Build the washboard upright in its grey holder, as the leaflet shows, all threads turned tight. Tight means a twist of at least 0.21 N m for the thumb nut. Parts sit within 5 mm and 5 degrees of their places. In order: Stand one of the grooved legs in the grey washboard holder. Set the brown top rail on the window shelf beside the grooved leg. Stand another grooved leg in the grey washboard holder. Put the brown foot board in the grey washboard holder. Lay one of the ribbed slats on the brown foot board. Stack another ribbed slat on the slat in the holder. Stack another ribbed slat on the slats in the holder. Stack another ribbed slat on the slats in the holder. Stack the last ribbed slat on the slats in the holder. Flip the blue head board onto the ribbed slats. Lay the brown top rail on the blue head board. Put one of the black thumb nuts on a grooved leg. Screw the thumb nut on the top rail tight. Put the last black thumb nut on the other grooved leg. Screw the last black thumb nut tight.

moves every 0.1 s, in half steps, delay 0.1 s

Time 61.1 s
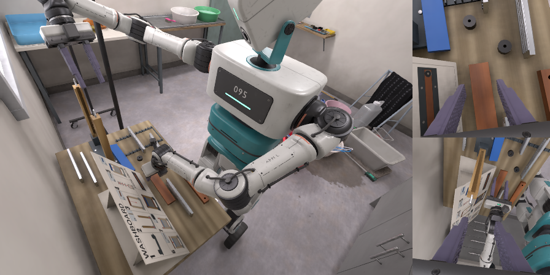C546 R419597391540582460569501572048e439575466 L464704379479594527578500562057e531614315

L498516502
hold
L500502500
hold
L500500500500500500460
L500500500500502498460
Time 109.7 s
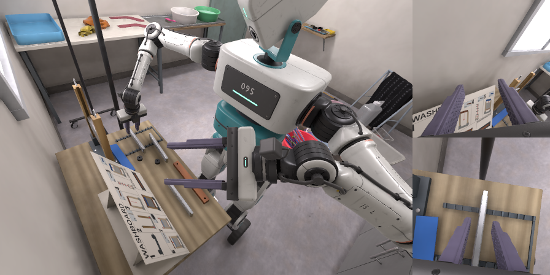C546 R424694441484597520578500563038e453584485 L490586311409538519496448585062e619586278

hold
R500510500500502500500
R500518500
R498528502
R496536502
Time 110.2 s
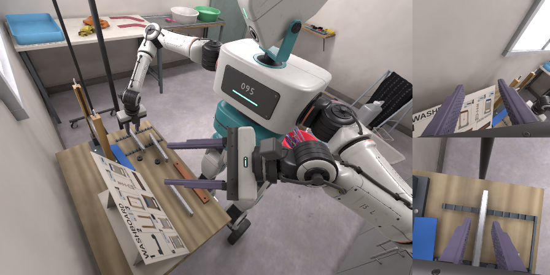C546 R424697441484597520578500562038e453585484 L490586311409538519496448585062e619586278

R497538504
R499534504
R498526502
R500518500
hold
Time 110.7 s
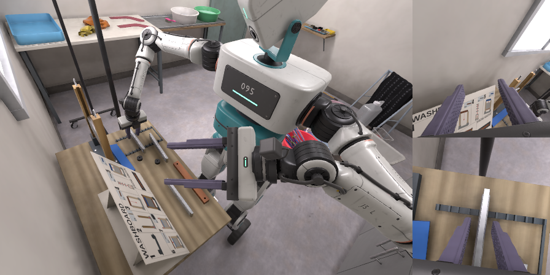C546 R423706441484597520578500562038e450588479 L490586311409538519496448585062e618586278

R500502502
R500500502500500500462
hold
R500500500
hold
hold
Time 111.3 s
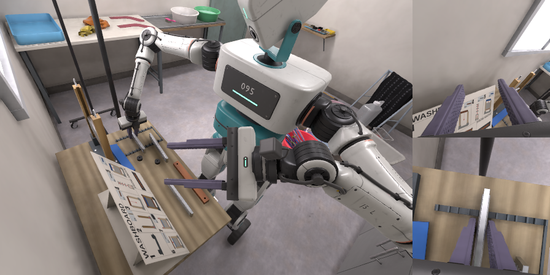C546 R423706442484597520578500562014e450588479 L490586311409538519496448585062e619586278

hold
R500498500
R500490500
R500478500
R500462500
R500452498
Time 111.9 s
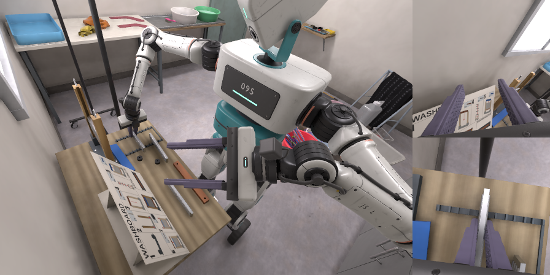C546 R423703442484597520578500562013e451587480 L490586311409538519496448585062e619586278

R500458500
R500472500
R500486500
hold
hold
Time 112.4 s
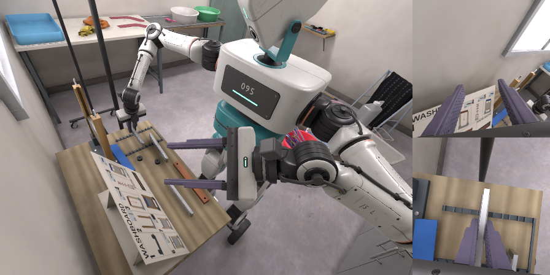C546 R423695442484597520578500562013e454585485 L490586311409538519496448585062e619586278

hold
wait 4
R495484495
R491462489
R484434482
R477412475
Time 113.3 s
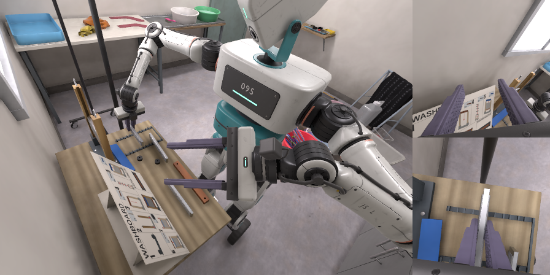C546 R422689440484597520578500562013e454584486 L490586311409538519496448585062e619586278

R474402471
R474400471
R474400473
R472400471
R472400471
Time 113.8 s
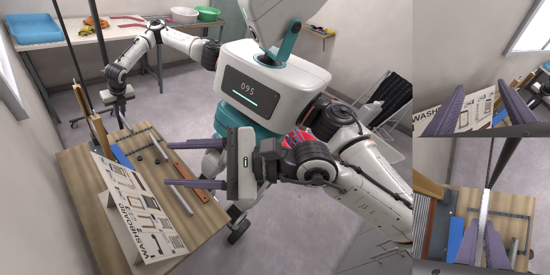C546 R415662433484597520578500562013e455581487 L490586311409538519496448585062e619586278

R474400471
R474402471
R472402471
R472400471e481468464
R474400471
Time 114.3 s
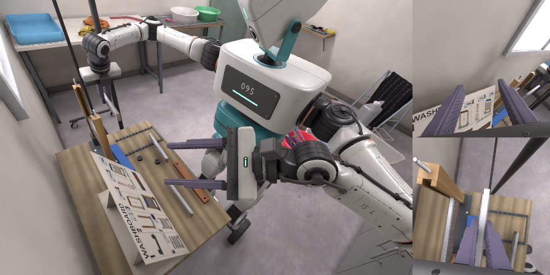C546 R408635425484597520578500562013e450577480 L490586311409538519496448585062e619586278

R472402471500500500500
R470410470
R459432463
R450460456
R457500465
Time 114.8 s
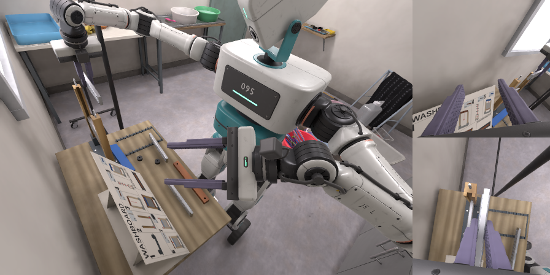C546 R398612416485597520578499562013e445568467 L490586311409538519496448585062e618586278

R473530479
R489536493
R498528498
R500514500
hold
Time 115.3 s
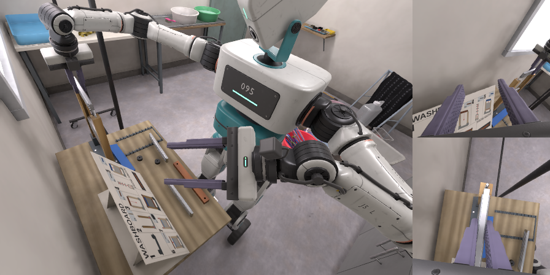C546 R393618412484597520578500562013e443568461 L490586311409538519496448585062e618586278

R500500500
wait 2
R500498502504500503500
R498498502509500507500
R500504502507500507500
R502512500
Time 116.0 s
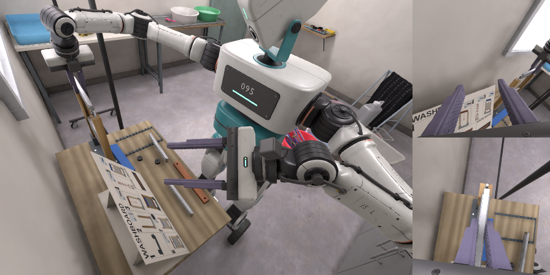C546 R393618412482595523578500562013e443568460 L490586311409538519496448585062e618586278

R502512498
R503508496500500498500
R505506495498500496500
R502508498495500495500
R500510500493500495500e503498510
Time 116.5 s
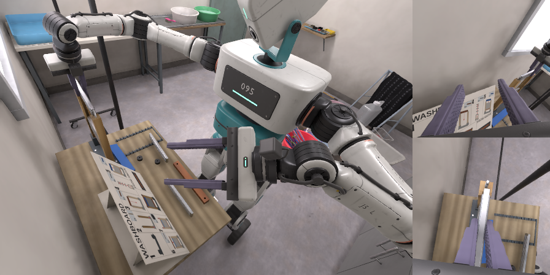C546 R394621411481595524578500562013e443569460 L490586311409538519496448585062e618586278

R500512500494500497500
R500508500
R498508502
hold
hold
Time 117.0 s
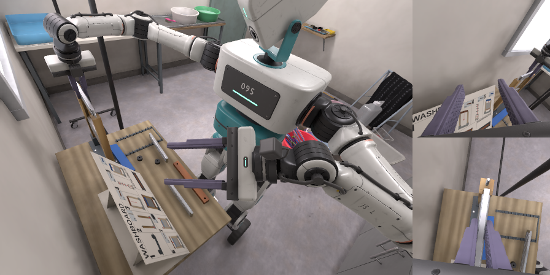C546 R394623411484597520578500562013e443569462 L490586311409538519496448585062e619586278

hold
R500514500
R500530500
R500554500
R500572500
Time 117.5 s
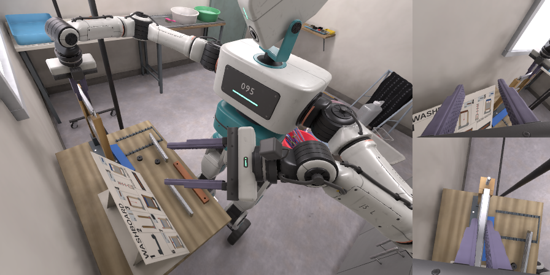C546 R394627412484597520578500562013e443571462 L490586311409538519496448585062e619586278

R500582500
R500582500
R500580500
R500576500e497518494
R500560498e497512492
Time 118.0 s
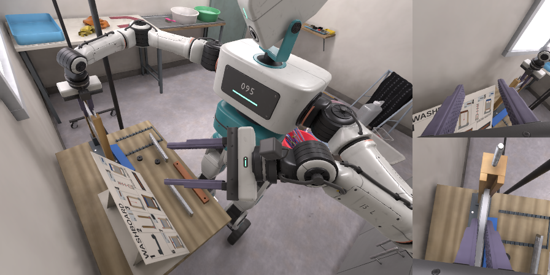C546 R394648412484596521578500562013e442578463 L490586311409538519496448585062e619586278

R500540498e500506498
R502522500
R502510500
hold
hold
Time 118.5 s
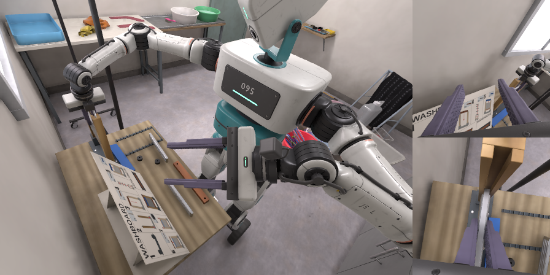C546 R394658411483597520578501562013e442579462 L490586311409538519496448585062e618586278

R500500500
hold
hold
hold
R500502500500500500515
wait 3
R500498500
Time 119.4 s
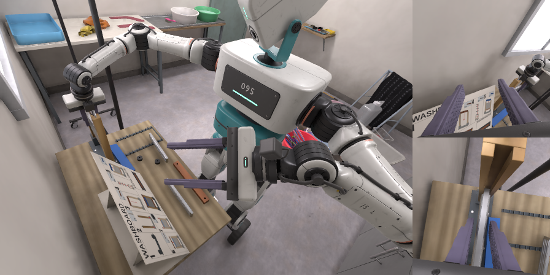C546 R394658411484597520578500562028e442579462 L490586311409538519496448585062e619586278

R500488500
R500476500500500500510
R506456501
R516438502
R543444505
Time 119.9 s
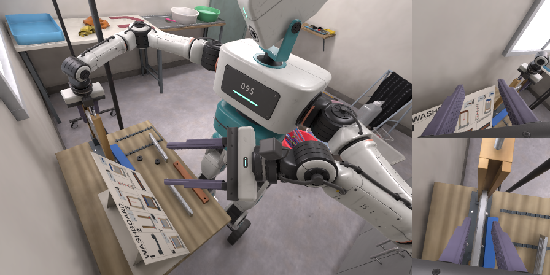C546 R395651412483597520578500562038e442578463 L490586311409538519496448585062e619586278

R572466509
R583504516
R583542521502502500500
R584566525
R582572524502502498500
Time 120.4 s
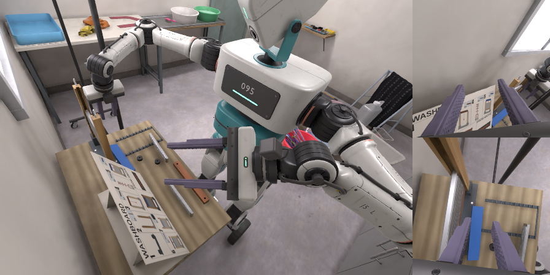C546 R414651415483596521578501562038e446578472 L490586311409538519497448585062e619586278

R582574524500504498500
R580574524e508510517
R580572524500502500500
R580572524
R582574526502502500500
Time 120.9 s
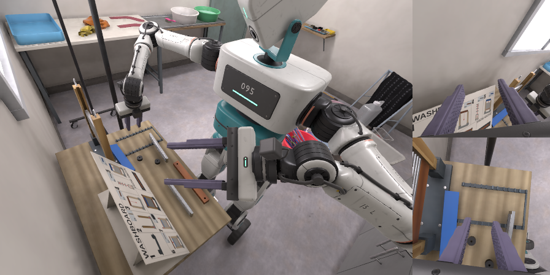C546 R436671422483596522580501560038e449582479 L490586311409538519496448585062e619586278

R580572526
R574572523500502498500
R567570520
R546556512
R523538507500500500500
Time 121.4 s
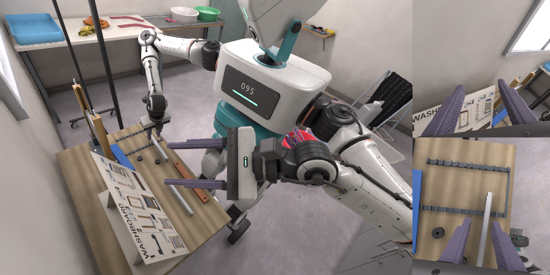C546 R456690428483596523581500559038e449589477 L490586311409538519496448585062e619586278

R506520503
hold
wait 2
R500500498
hold
R500506500
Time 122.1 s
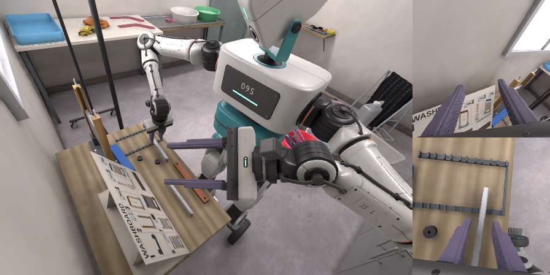C546 R458694428483596522581500559038e448591475 L490586311409538519496448585062e619586278

R500514502500502500500
R498524502
R496532502
R497536504
R497536504e494508483
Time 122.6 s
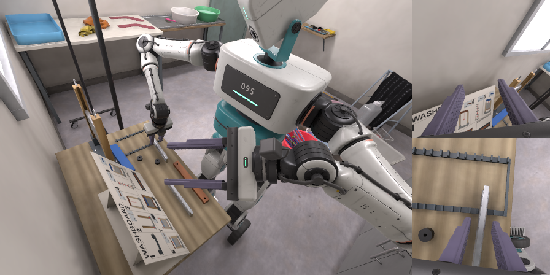C546 R457700429484596523581500558038e447593473 L490586311409538519496448585062e619586278

R498528502500500500500e494506485
R498518502
hold
R500502500
R500500500500500500462
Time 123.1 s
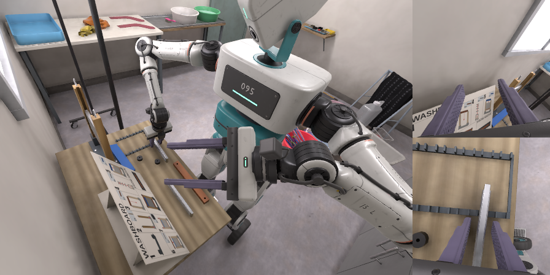C546 R457706430483596523581500558038e447595470 L490586311409538519496448585062e619586278

hold
R500500500
hold
hold
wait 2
R500492500
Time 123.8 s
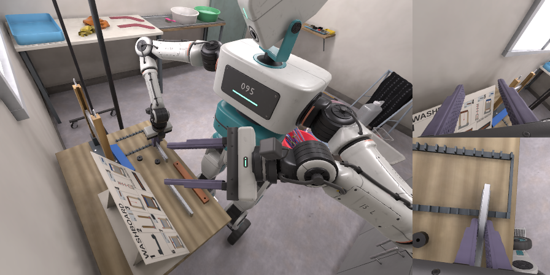C546 R457706430483596523581500558013e446595470 L490586311409538519496448585062e618586278

R500482500
R500466500
R500452500
R500456500
R500468500
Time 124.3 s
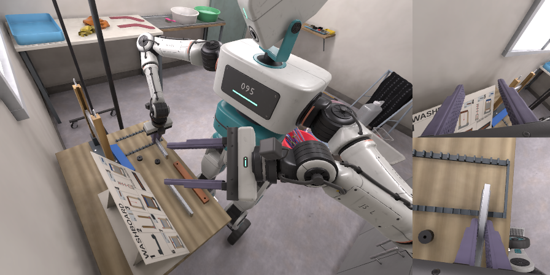C546 R457697430483596523581500558013e448592473 L490586311409538519496448585062e618586278

R500484500
hold
hold
hold
R496482499
R488460500
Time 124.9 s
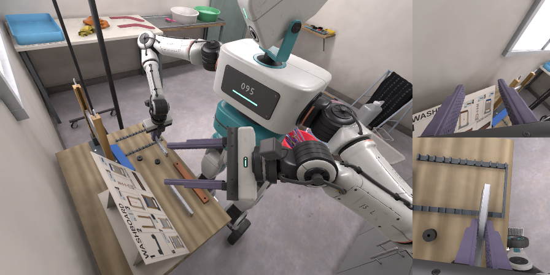C546 R457694430483596523581500558013e448590475 L490586311409538519496448585062e619586278

R477432497
R467412496500498500500
R461404493
R455406492
R446410487500498500500
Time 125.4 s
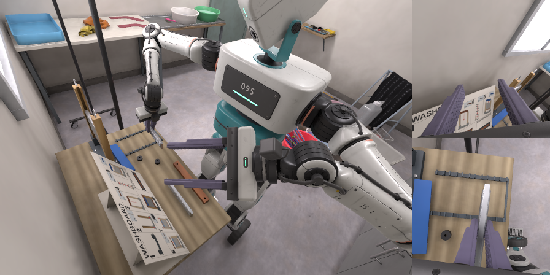C546 R450675429483596522581500559013e453584484 L490586311409538519497448585062e619586278

R439414482
R439414480
R437414480500498500500
R437414480e488478481
R437416480e485476474
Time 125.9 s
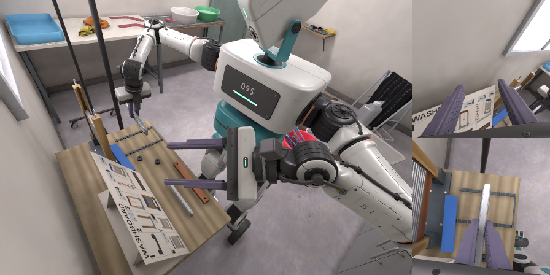C546 R434651424484596521580500560013e453580484 L490586311409538519496448585062e619586278

R439416480500498500500e484478472
R439414480e484476470
R437412480e481476462
R437414482e483472462
R437418482500498502500e482474456
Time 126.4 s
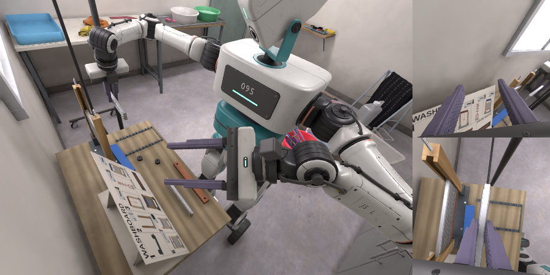C546 R417627418484597521579500561013e448573476 L490586311409538519496448585062e619586278

R437420478e484472452
R434442472e483474444
R432468471500498502500e485478444
R449506476e489492461
R470534486e494504483
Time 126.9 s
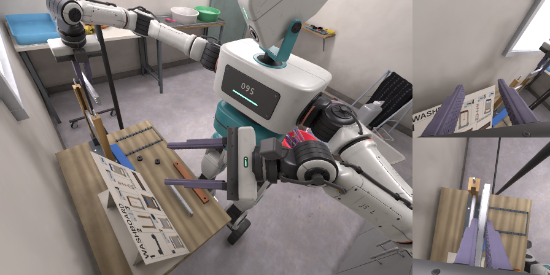C546 R399610412484597521578499562013e443566462 L490586311409538519496448585062e619586278

R487540494
R496528499498500500500
R500514500
hold
hold
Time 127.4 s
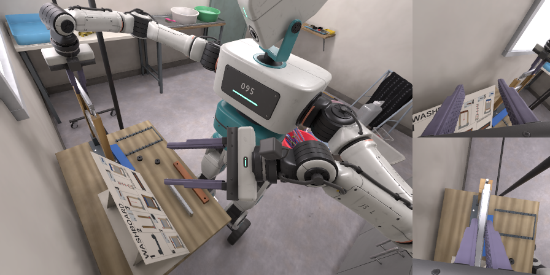C546 R395617410484597520578500563013e443568460 L490586311409538519496448585062e619586278

hold
R498500500504500503500
R496502501509500507500
R498508500507500505500
R500512500
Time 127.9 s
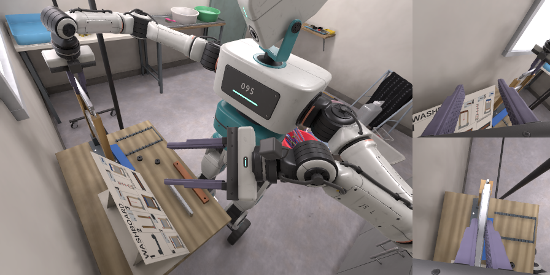C546 R395618410481595524578500563013e442568459 L490586311409538519496448585062e619586278

R502510500
R503508496
R505506495498500498500
R504508498496500497500
R500510500493500495500
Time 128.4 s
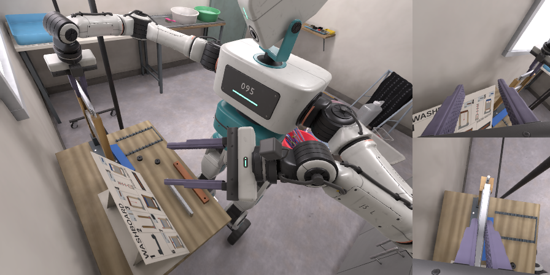C546 R395620409481595523578500563013e442569459 L490586311409538519496448585062e619586278

R498510500
R498508500498500498500
R498506502
R500504502
hold
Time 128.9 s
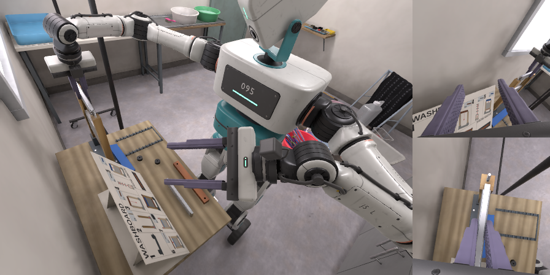C546 R395623410483596521578500563013e442570460 L490586311409538519496448585062e619586278

hold
hold
R500514500
R500532500
R500554500
R500572500
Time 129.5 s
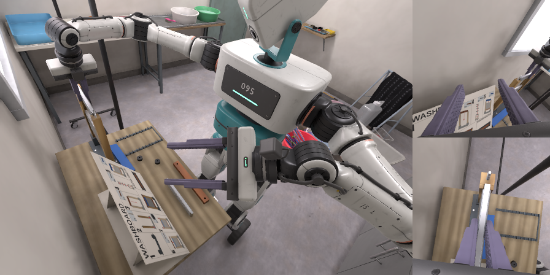C546 R395626410483596521578500562013e442571461 L490586311409538519496448585062e619586278

R500582500
R500578500
R500560500
R500540500e500506500
R500522500
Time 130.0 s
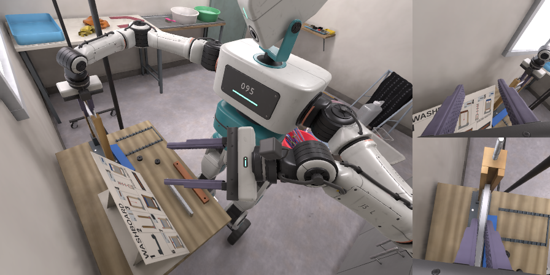C546 R395646410484596521578500563013e442578462 L490586311409538519496448585062e619586278

R500510498
hold
hold
R500500500500500500500
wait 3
R500500500500500500515
hold
hold
